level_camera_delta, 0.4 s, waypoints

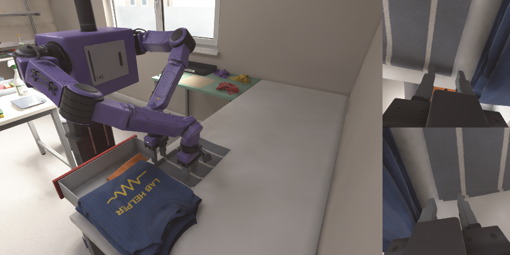R -1 582 636, 2 100 3, 60 -4 80, 42. L -140 582 739, 3 100 3, -60 4 -80, 42. Base. Camera 1416, 0 50 86, 100 0 0

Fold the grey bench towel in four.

R500516500500500500503 L503516499
